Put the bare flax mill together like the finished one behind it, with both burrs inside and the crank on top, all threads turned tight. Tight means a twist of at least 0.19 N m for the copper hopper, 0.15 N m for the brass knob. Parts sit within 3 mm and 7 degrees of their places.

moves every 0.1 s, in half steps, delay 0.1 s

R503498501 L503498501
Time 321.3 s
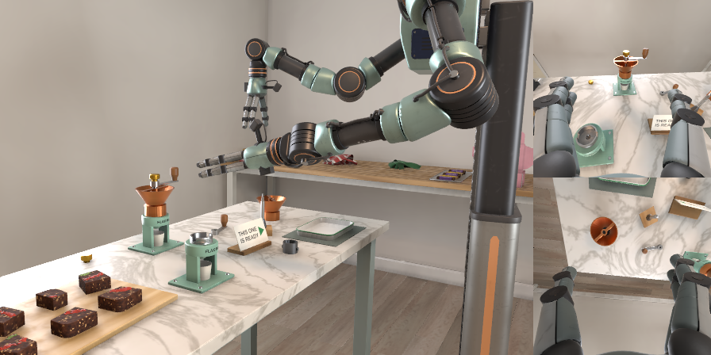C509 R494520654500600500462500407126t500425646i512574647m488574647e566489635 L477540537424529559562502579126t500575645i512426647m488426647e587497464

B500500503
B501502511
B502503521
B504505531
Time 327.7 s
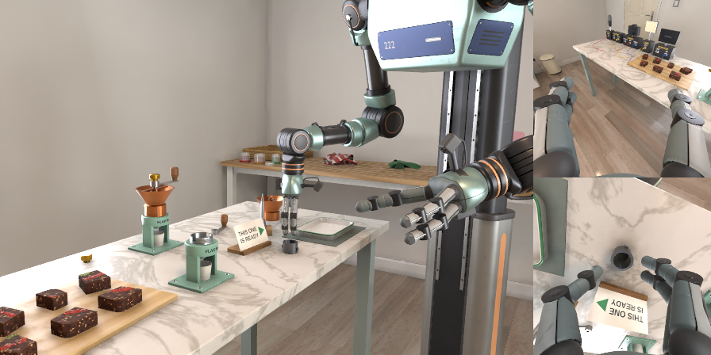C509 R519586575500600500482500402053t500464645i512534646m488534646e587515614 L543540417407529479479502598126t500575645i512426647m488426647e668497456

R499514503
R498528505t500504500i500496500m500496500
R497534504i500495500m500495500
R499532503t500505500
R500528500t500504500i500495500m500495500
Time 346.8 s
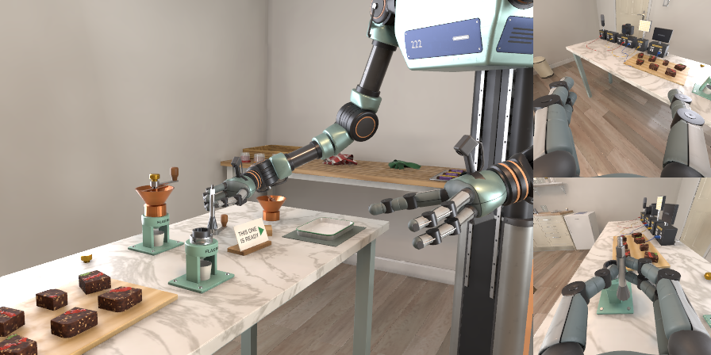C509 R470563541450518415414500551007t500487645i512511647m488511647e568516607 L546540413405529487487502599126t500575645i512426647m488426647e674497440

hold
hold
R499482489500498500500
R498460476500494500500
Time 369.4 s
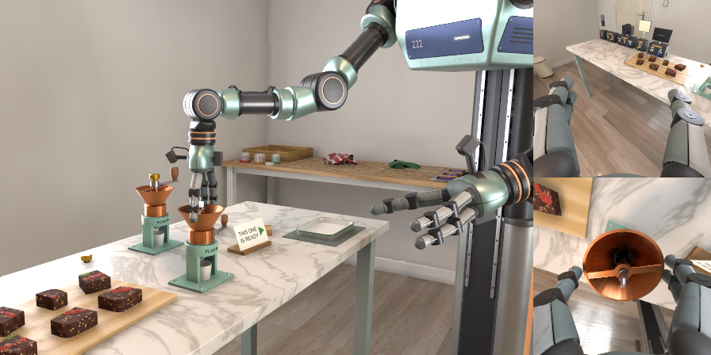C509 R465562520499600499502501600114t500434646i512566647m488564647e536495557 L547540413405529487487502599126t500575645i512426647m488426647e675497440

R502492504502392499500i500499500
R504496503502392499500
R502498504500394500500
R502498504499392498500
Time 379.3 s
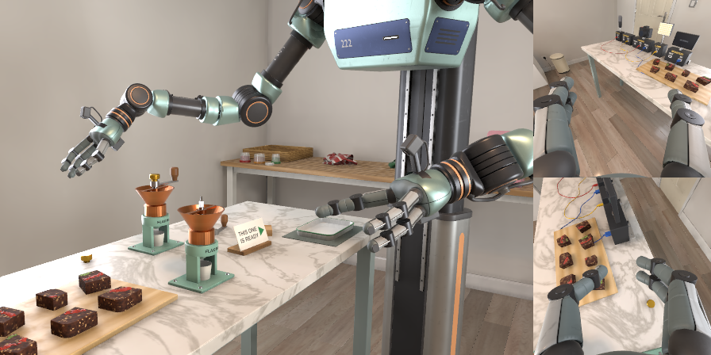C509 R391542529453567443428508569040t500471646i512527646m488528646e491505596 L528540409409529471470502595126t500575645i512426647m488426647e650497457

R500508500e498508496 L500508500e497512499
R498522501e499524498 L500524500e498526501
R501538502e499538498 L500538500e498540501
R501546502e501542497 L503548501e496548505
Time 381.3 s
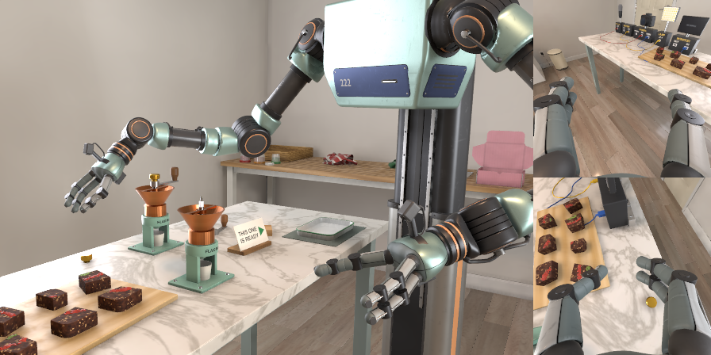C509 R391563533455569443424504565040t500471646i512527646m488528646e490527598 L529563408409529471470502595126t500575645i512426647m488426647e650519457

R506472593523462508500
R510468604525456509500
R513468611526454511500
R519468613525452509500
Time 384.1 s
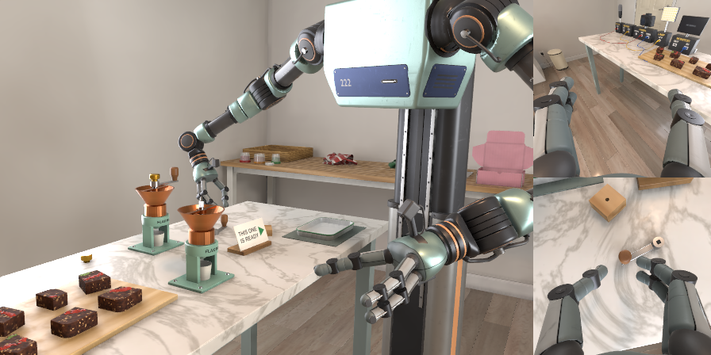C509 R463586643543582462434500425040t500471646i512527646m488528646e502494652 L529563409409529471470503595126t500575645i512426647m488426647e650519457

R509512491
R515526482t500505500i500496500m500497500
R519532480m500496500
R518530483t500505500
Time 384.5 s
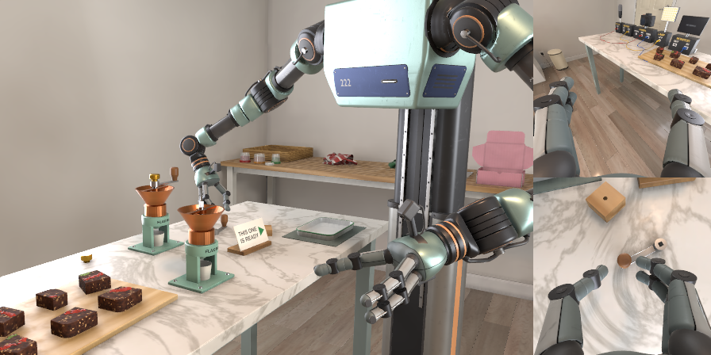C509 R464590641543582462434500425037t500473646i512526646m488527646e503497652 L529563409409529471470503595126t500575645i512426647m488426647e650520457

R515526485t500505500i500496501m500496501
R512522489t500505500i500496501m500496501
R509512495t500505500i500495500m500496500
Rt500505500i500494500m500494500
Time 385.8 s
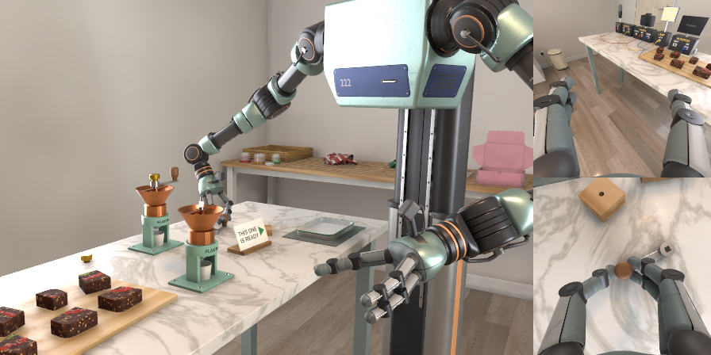C509 R467596638543582462434500425015t500484645i512515647m488517647e506501650 L529563409409529471470503595126t500575645i512426647m488426647e650520457

R498452485504492500500m500484494
R493450467508486502500i500485494
R490454444515478506500t500520491m500483494
R490460423518472508500i500484493m500482493
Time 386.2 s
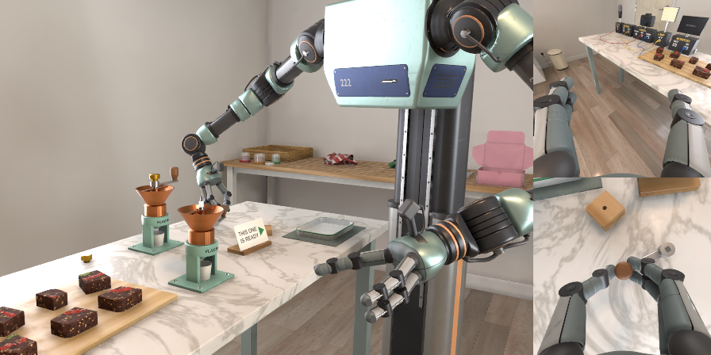C509 R466587635545583468439502421014t500484645i512515646m488517647e503489655 L529563409409529471470503595126t500575645i512426647m488426647e650520457

R489466414522470515500
R489466410521470522500
R489464406518476529500
R491460400515484535500
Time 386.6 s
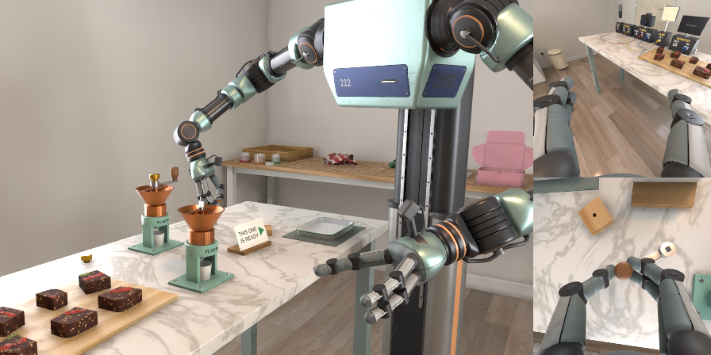C509 R464581620541590489455510411014t500484645i512514646m488517647e497480655 L529563409409529471470503595126t500575645i512426647m488426647e650520457

R493454396508494539500
R497450395499504539500
R503444393491516537500
R507440393484528529500
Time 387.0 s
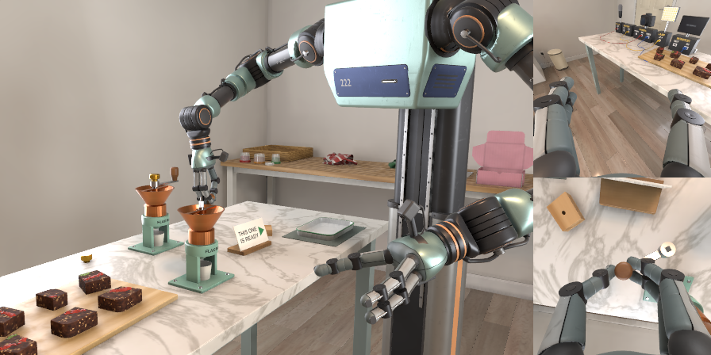C509 R460570596513599501460506409014t500484645i512514646m488517647e494477654 L529563409409529471470503595126t500575645i512426647m488426647e650519457

R515438398477538520500
R521436402472548511500
R528436407468556495500
R534438408464562484500
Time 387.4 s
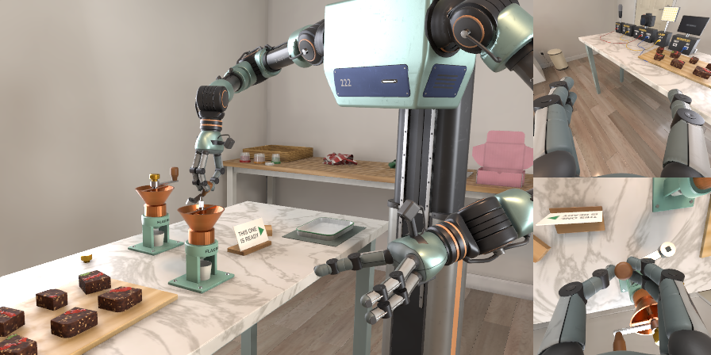C509 R462557573494599486437485423014t500484645i512514646m488517647e493477653 L529563409409529471470503595126t500575645i512426647m488426647e650519457

R542436411463564470500
R547440415464558463500
R554444415465548462500
R554454424472536465500
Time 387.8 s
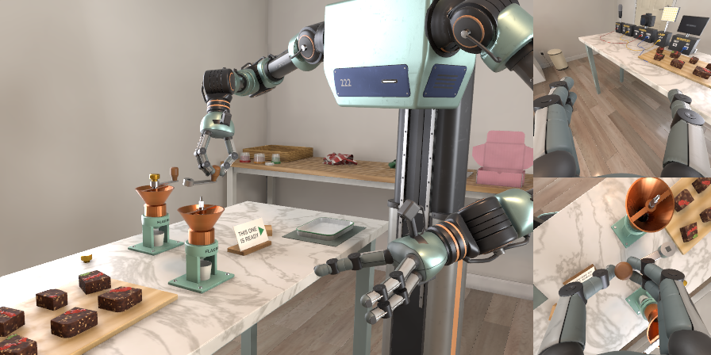C509 R469545555499594465410484459014t500484645i512514646m488517647e495487651 L529563409409529471470502595126t500575645i512426647m488426647e650520457

R541470438477524474500
R524492457483512486500
R514504472
R506510483496502497500
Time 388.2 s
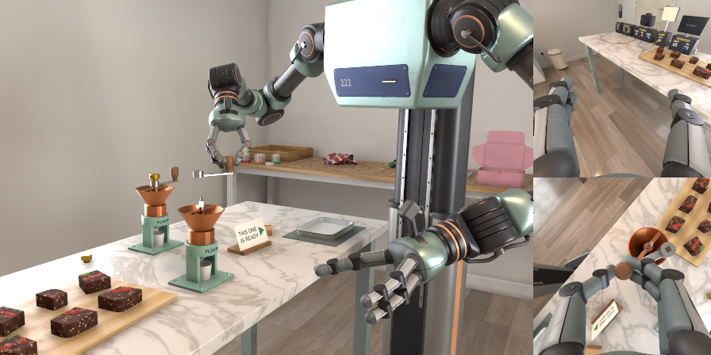C509 R479537540508584446401499484014t500484645i512514646m488517647e502509642 L529563409409529471470502595126t500575645i512426647m488426647e650519457

R503510489
R503508494
R503506496
R502504499
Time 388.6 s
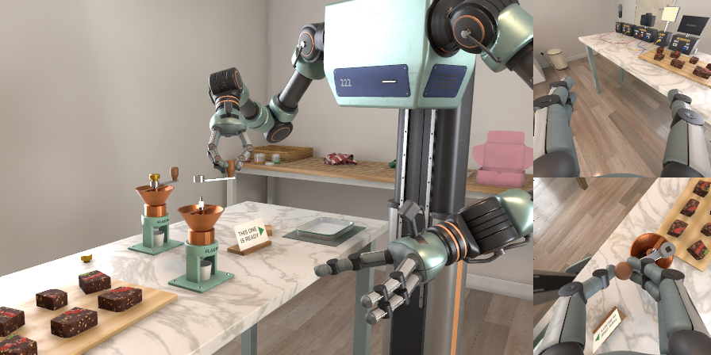C509 R480539535509582443401501485014t500484645i512514646m488517647e507520635 L529563409409529471470502595126t500575645i512426647m488426647e650519457

hold
R501500502
hold
hold
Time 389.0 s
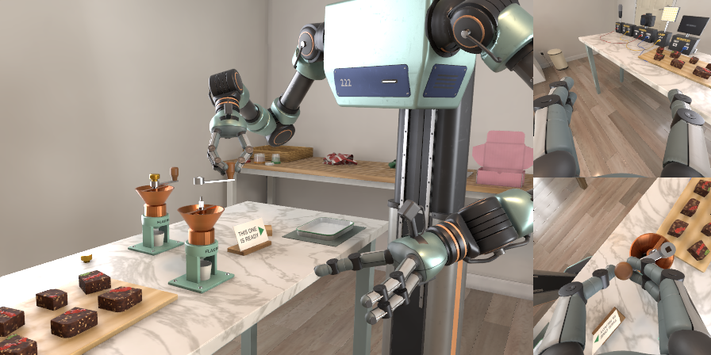C509 R480540535509582443401501485014t500484645i512514646m488517647e509522633 L529563409409529471470502595126t500575645i512426647m488426647e650519457

hold
R507512492501498506500
R513526482503496510500
R512528484
R508528493
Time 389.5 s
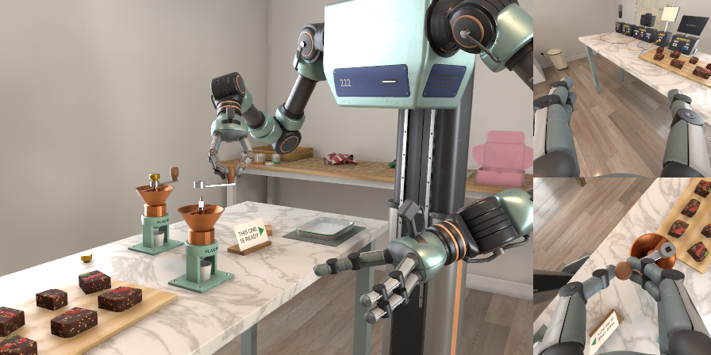C509 R481543533507583444401497484014t500484645i512514646m488517647e515530625 L529563409409529471470503595126t500575645i512426647m488426647e650520457

R503526501
R499522503501500502500
R500520504
R502518504
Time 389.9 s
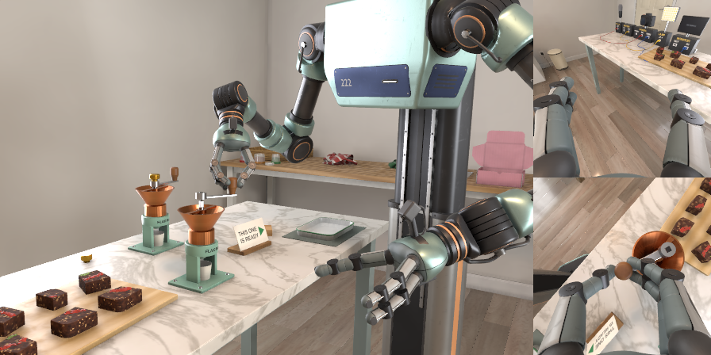C509 R482549532506583445401496483014t500484645i512514646m488517647e522534621 L529563409409529471470502595126t500575645i512426647m488426647e650519457

R503518501
R502516499
R501508502
R500502504500498500500
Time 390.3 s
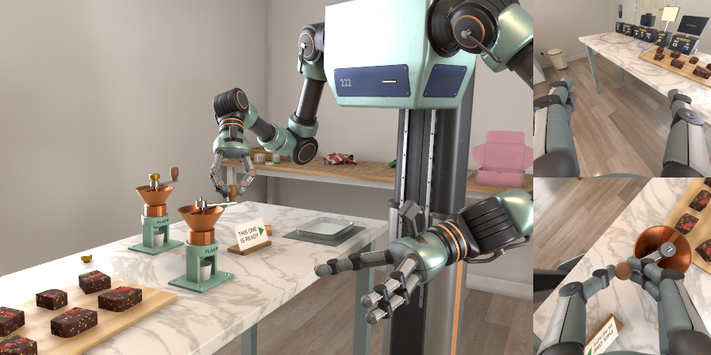C509 R482553532506583445401496483014t500484645i512514646m488517647e525535620 L529563408409529471470502595126t500575645i512426647m488426647e650519457

R496498509500490500500i500486495
R491496512500482500500
R485496518500472500500
R481498520499466498500
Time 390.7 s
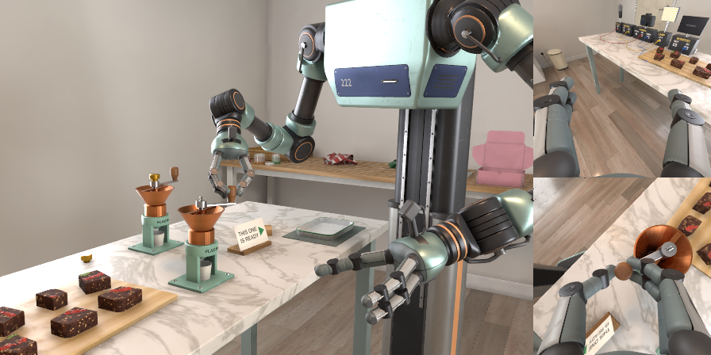C509 R481553533510584446403496476014t500484645i512514646m488517647e522533622 L529563409409529471470502595126t500575645i512426647m488426647e650520457

R478498519500462500500
R479498516500464500500
R482498512500470500500
R485498510500476500500
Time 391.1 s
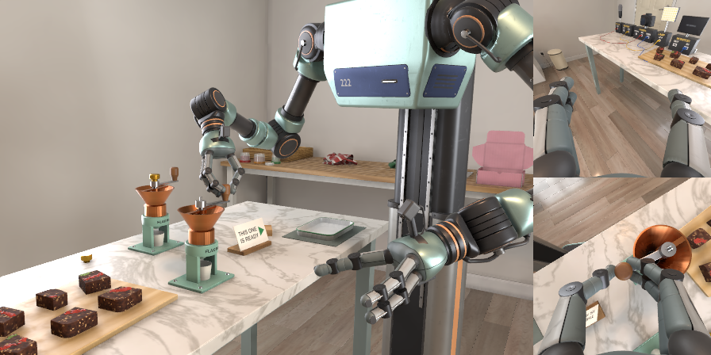C509 R477553537525583450413497451014t500484645i512514646m488517647e511530623 L529563409409529471470502595126t500575645i512426647m488426647e650520457

R492498507500486500500
hold
hold
Rt500515494i500489496m500486495 L498504496499508494500t500496500i500504500m500504500
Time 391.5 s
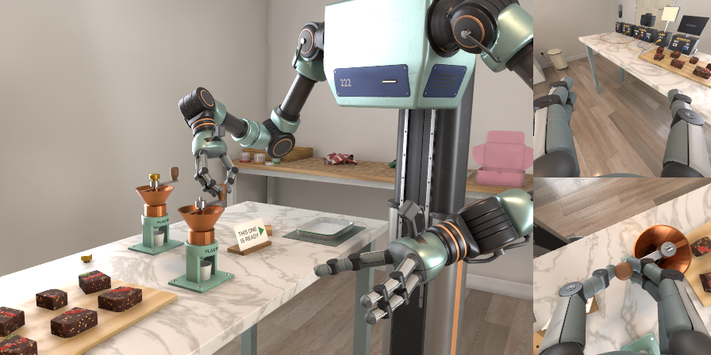C509 R474553538531583454419497441014t500484645i512514646m488517647e508530620 L529563409409529471470502595126t500575645i512426647m488426647e650519457

R503498501t500505498i500496499m500495499 L494510489499516487500t500488500i500512500m500512500
R501496502t500499500i500501500m500501500 L494514481500520479500t500488500i500512500m500512500
R499492503t500498500i500502500m500502500 L493518472501522472500t500490500i500511500m500511500
R496484509t500497500i500503500m500503500 L498524451505516463500t500493500i500511500m500511500
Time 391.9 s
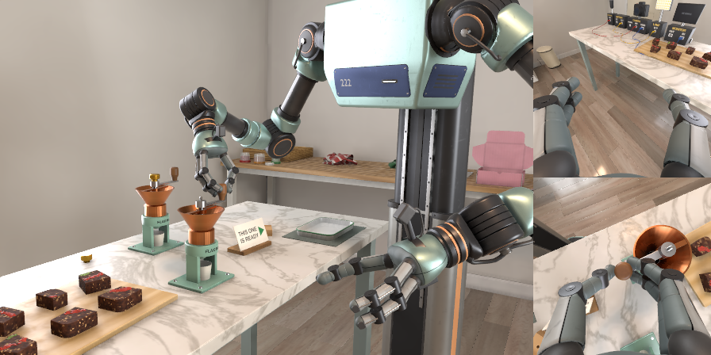C509 R475553538530583454419497441016t500483645i512515647m488518647e508530620 L527565407410537480480505598112t500565646i512436647m488436647e648518452

R492472518t500496500i500504500m500504500 L504530432509506458500t500494500i500511500m500511500
R487464523501500502500t500494500i500507500m500505500 L511532421509488458500t500494500i500511500m500511500
R481462524502500504500i500506500m500503500 L514530414508472461500t500494500i500511500m500511500
R464462526505504518500t500497500i500504500 L517528415508462468500t500493500i500511500m500511500
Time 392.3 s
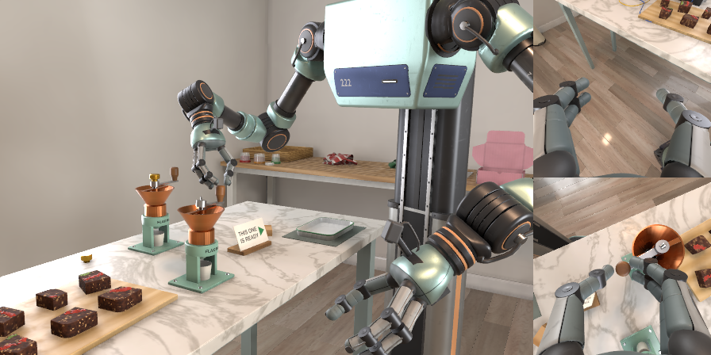C509 R472548541530584454419497442025t500479645i512519647m488522647e503524626 L528573393423563486485504599092t500557646i512448647m488448647e638519443

R447464524509506534500 L517524422507458476500t500492500i500511500m500511500
R437476519513508548500 L514520435506458481500t500491500i500511500m500511500
R435488511514512554500 L512516448503462485500t500491500i500512500m500512500
R437494510511514553500 L512512459500468488500t500491500i500510500m500510500
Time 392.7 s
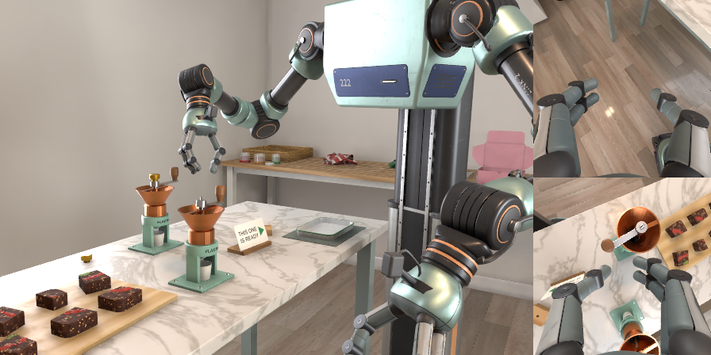C509 R461541546508591459419482444030t500476645i512523647m488523647e497516632 L531579375444577471458504591071t500549646i512461647m488461647e626523441

R443496509508516548500 L510506472501476493500t500492500i500505500m500505500
R450498509507520542500 L506502485500486496500t500490500i500504500m500504500
R456496508507520537500 Li500501500m500501500
R464496509506520531500 Lt500494499i500507499m500507499
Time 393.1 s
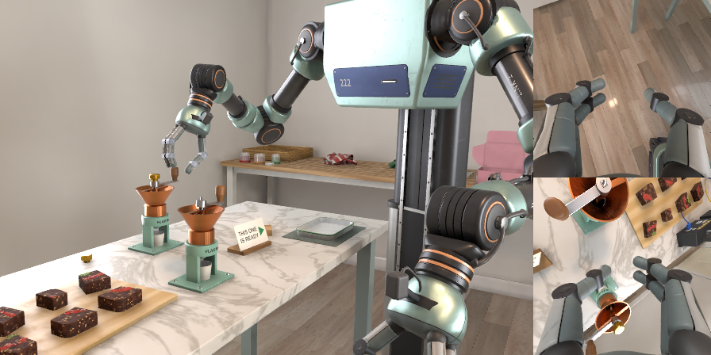C509 R447541548470590468424458452030t500476645i512523647m488523647e502521629 L533581368455581462443507582053t500539646i512469647m488469647e620525441

R469496510504518523500 Li500501500m500501500
R477496508501514518500 Lt500494499i500504499m500504499
R483496507502512515500 Lt500497500i500498500m500498500
R491498505
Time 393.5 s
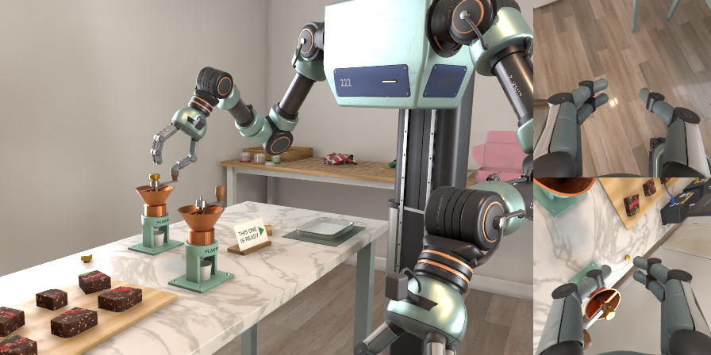C509 R439540549450583476427445460030t500476645i512523647m488523647e507528622 L533581368456581462442507581043t500532645i512473647m488473647e620525441

hold
hold
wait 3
L503496501
hold
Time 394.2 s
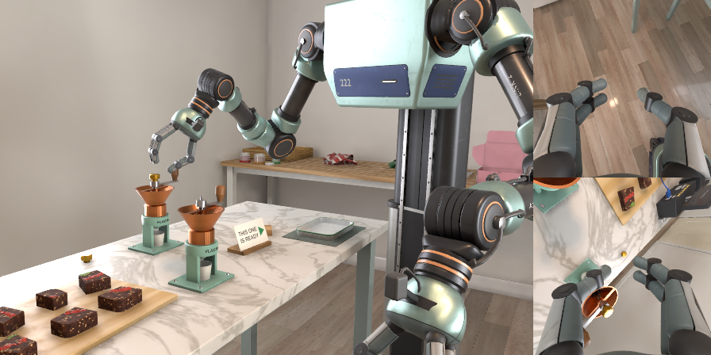C509 R438540550447582478428443461030t500476645i512523647m488523647e509530620 L533581368456581462442507581042t500530645i512471646m488471646e620526441

L502496504
hold
hold
hold
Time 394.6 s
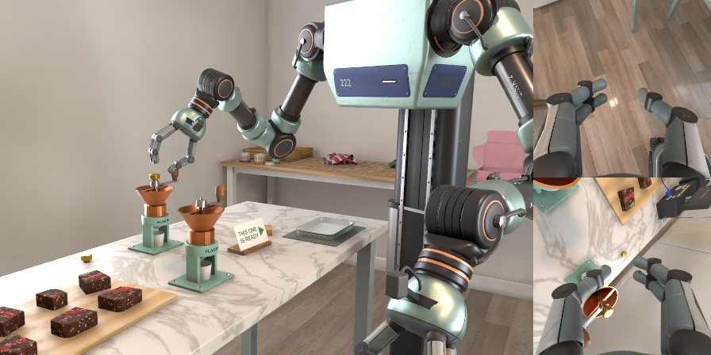C509 R438540550447582478428443461030t500476645i512523647m488523647e509530620 L533581368456581462442507581042t500530645i512471646m488471646e620525441

B500501496
B501502490
B502503484
R501498502 B502505477
B502506470
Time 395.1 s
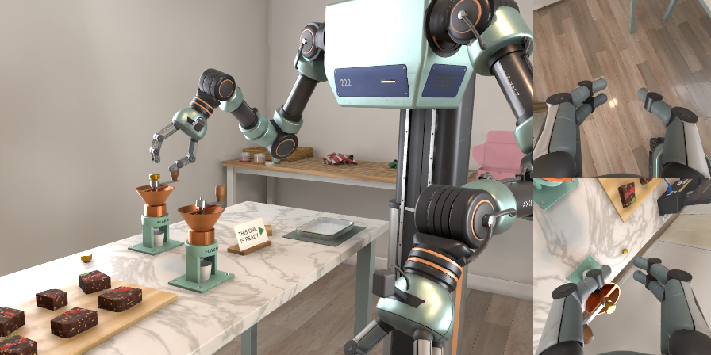C509 R438540552447582479427443463030t500476645i512523647m488523647e511530621 L530581369455581462444507583042t500530645i512471646m488471646e617525440

B503508464
B504509459
B504510453
B504511446
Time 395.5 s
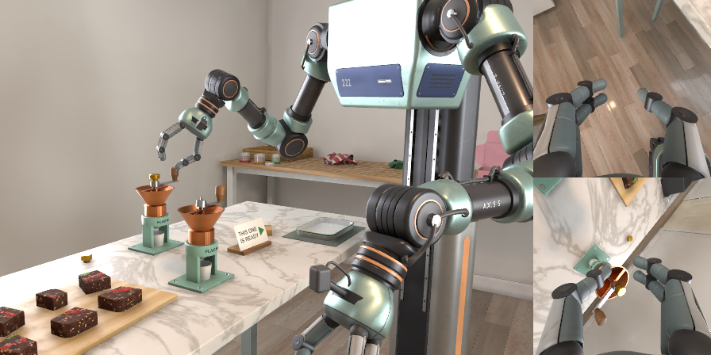C509 R440540565445582485423443471030t500476645i512523647m488523647e520530625 L511581372451581468454507588042t500530645i512471646m488471646e606525433

B505512441
B506513435
B506514432
B506515429
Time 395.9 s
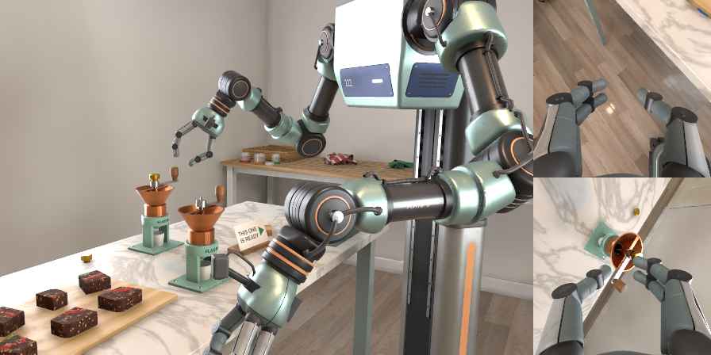C509 R447540585443582495419443486030t500476645i512523647m488523647e536530630 L482581382446581477470507595042t500530645i512471646m488471646e586525426

B507516424
B507516423
B507516421
B508517417
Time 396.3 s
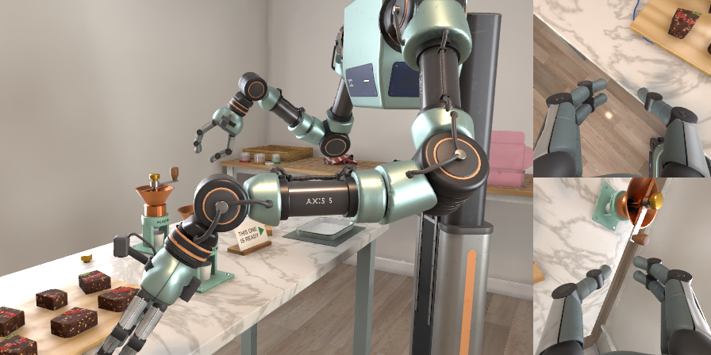C509 R459540607443582508418443504030t500476645i512523647m488523647e556530632 L448581402442581490492507599042t500530645i512471646m488471646e560525421

B508517417
B508517416
B508517417
B507517418
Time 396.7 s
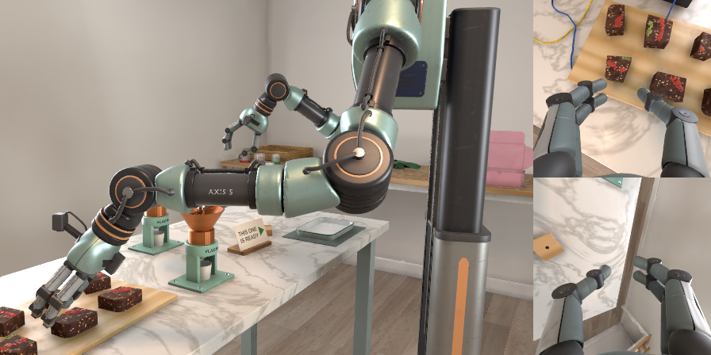C509 R480540629447582522422443525030t500476645i512523647m488523647e580530628 L416581434442581505518507598042t500530645i512471646m488471646e529525423

B507517416
B507517419
B508516423
B507516424
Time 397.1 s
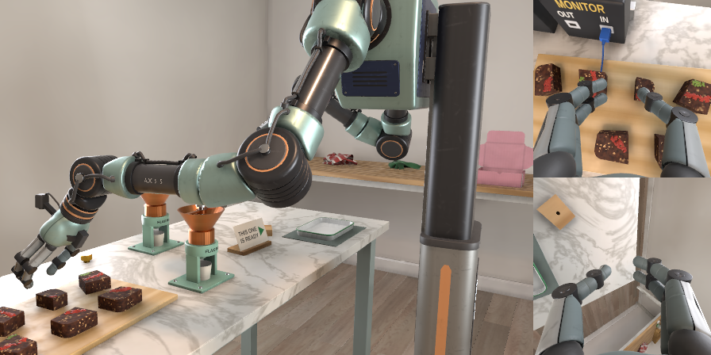C509 R505540644454582535430443543030t500476645i512523647m488523647e601530618 L395581471445581519542507591042t500530645i512471646m488471646e501525432

B507515427
B506514430
B506513436
B505512440
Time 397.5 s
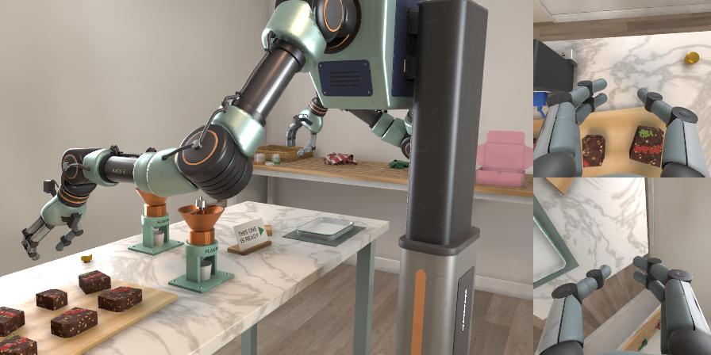C509 R529540653463582544442443558030t500476645i512523647m488523647e617530606 L383581508450581531561507579042t500530645i512471646m488471646e478525447

B505512444
B504510450
B504509455
B503508461
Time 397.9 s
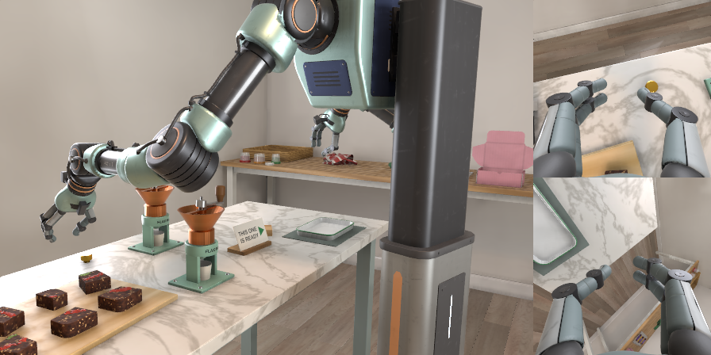C509 R549540655471582550453443567030t500476645i512523647m488523647e627530594 L380581538456581539574507567042t500530645i512471646m488471646e464525461

B502507469
B502506475
B502504481
B501502487
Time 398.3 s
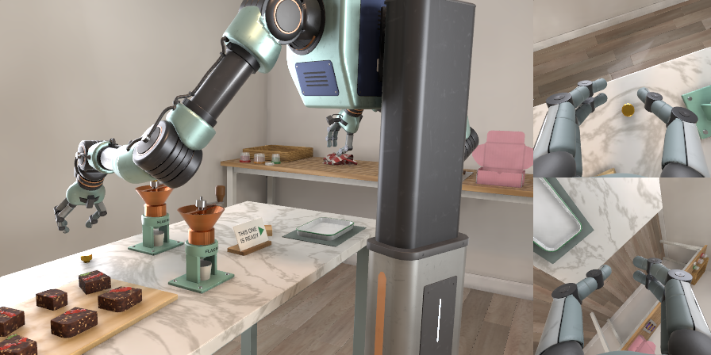C509 R560540655476582552460443571030t500476645i512523647m488523647e633530586 L381581555461581543580507560042t500530645i512471646m488471646e456525470

hold
hold
hold
hold
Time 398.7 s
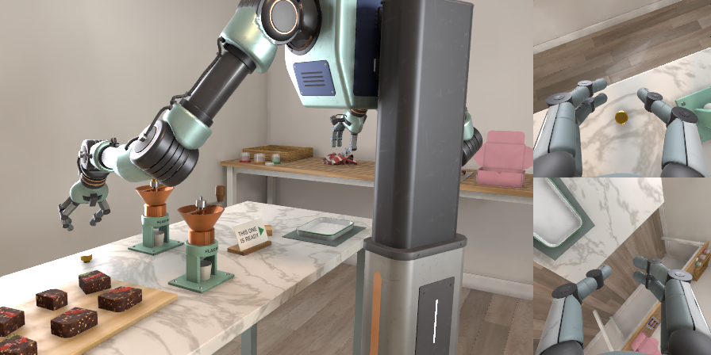C509 R563540655478582553461443572030t500476645i512523647m488523647e634530584 L381581559462581544581507558042t500530645i512471646m488471646e455525473

hold
hold
hold
hold
L503496494494496494500
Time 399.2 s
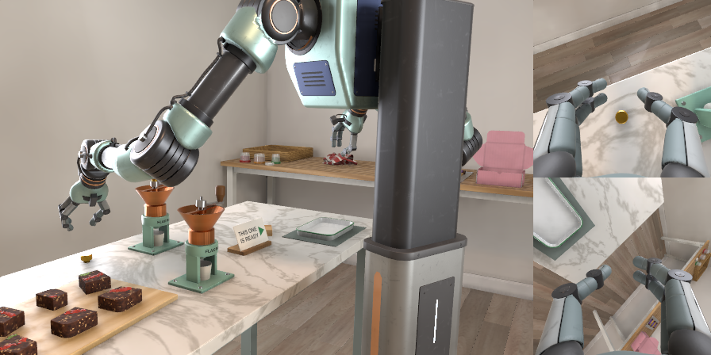C509 R563540655478582553461443572030t500476645i512523647m488523647e634530584 L381581559462581544581507558042t500530645i512471646m488471646e455525472

L503496489488492486500
L506494485482488480500
L510492481478484473500
L512490473472478465500
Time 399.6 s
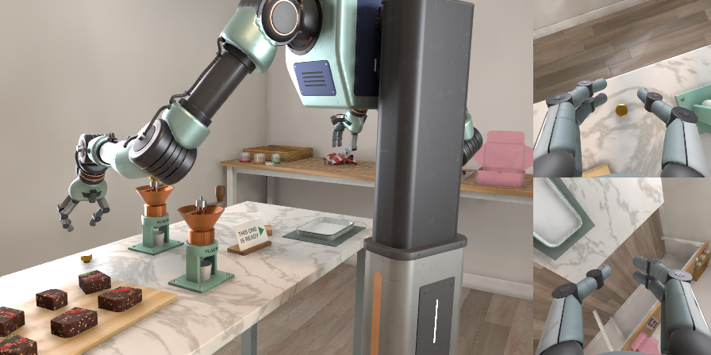C509 R563540655478582553461443572030t500476645i512523647m488523647e634530584 L382581557467588535579505562042t500530645i512471646m488471646e453525476

L514492467467474461500
L514502467468474463500
L514516472472476465500
L510528481480484477500
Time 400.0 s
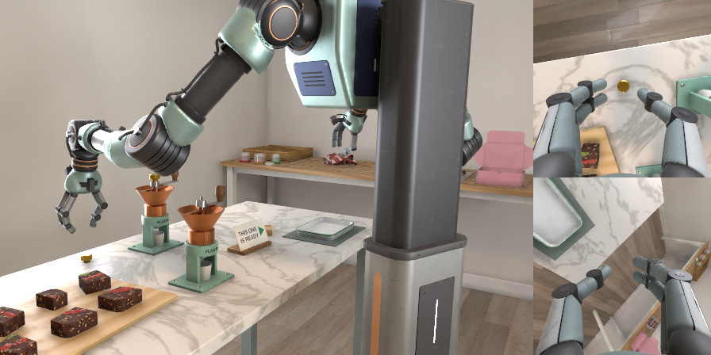C509 R563540655478582553461443572030t500476645i512523647m488523647e634530584 L385580550488599510567500574042t500530645i512471646m488471646e448523488

L506538490491492487500
L503536494
L501526497
L502516499
